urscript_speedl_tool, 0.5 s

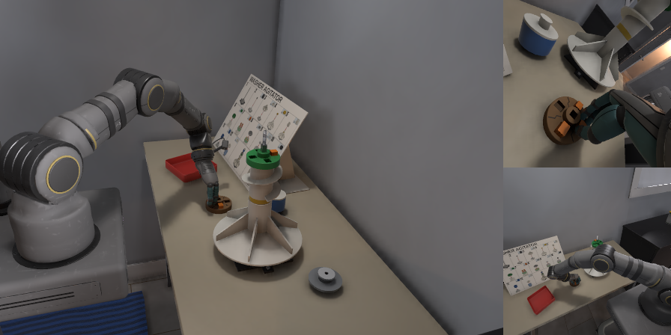R -84 630 981, 0 100 0, 30 0 -95, 8, tips 13 28 104, 18 49 105, 3 49 105. Base. Camera 657, 2 47 88, 100 -5 0

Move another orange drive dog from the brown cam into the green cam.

speedl(in_tool([0.004, 0.011, -0.089, 0.00, 0.00, 0.00]), a=5)
rq_move(255)
set_thumb([0.000, 0.000, 0.000])
set_index([0.000, 0.000, 0.000])
set_middle([0.000, 0.000, 0.000])
set_base([0.000, 0.000, 0.000])
